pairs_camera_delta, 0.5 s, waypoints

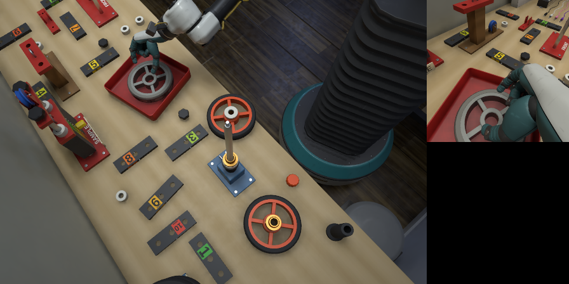R -216 -241 908, -22 72 66, -83 -49 25, 38, tips 15 10 124, 15 83 125, 6 43 74, -10 40 65, -22 39 59. Base. Camera 1626, -8 -36 -93

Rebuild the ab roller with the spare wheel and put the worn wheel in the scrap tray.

position x=-1 y=+0 z=-1 rotation rx=+0.0 ry=+0.1 rz=-0.1 grip=-1 thumb thumb_x=+0 thumb_y=+0 thumb_z=+0 index index_x=+0 index_y=+1 index_z=+0 middle middle_x=+0 middle_y=+0 middle_z=-1 ring ring_x=+0 ring_y=+0 ring_z=+1 little little_x=+0 little_y=+0 little_z=+0 | base forward=+0 left=+0 turn_left=+0.7
